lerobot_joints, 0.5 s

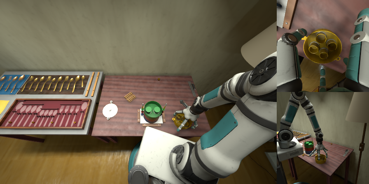R joints 9 19 144 0 17 85, 365 -47 76, 0 0 -100, -7 -100 0, 140, tips 0 -78 147, 113 -37 129, 46 63 147, -46 63 147, -113 -37 129. Torso joints 655. Base. Camera 7 209 847, 51 17 -84, 32 -95 0
{"j1.pos": 8.8, "j2.pos": 18.9, "j3.pos": 143.8, "j4.pos": -0.4, "j5.pos": 17.3, "j6.pos": 85.4, "grip.pos": 89, "thumb_x.pos": 0.0, "thumb_y.pos": -78.2, "thumb_z.pos": 146.7, "index_x.pos": 112.9, "index_y.pos": -36.9, "index_z.pos": 129.1, "middle_x.pos": 46.2, "middle_y.pos": 62.9, "middle_z.pos": 146.6, "ring_x.pos": -45.9, "ring_y.pos": 62.7, "ring_z.pos": 146.7, "little_x.pos": -112.5, "little_y.pos": -36.5, "little_z.pos": 129.2, "t1.pos": 654.5, "forward.pos": 0.0, "left.pos": 0.0, "turn_left.pos": 0.0}

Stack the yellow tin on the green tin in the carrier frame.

{"j1.pos": 8.9, "j2.pos": 23.1, "j3.pos": 143.2, "j4.pos": -0.5, "j5.pos": 13.8, "j6.pos": 85.5, "grip.pos": 92, "thumb_x.pos": 0.0, "thumb_y.pos": -80.2, "thumb_z.pos": 146.7, "index_x.pos": 113.2, "index_y.pos": -37.2, "index_z.pos": 128.7, "middle_x.pos": 47.2, "middle_y.pos": 64.9, "middle_z.pos": 146.6, "ring_x.pos": -46.9, "ring_y.pos": 64.7, "ring_z.pos": 146.7, "little_x.pos": -112.8, "little_y.pos": -36.7, "little_z.pos": 129.0, "t1.pos": 654.5, "forward.pos": 0.0, "left.pos": 0.0, "turn_left.pos": 0.0}
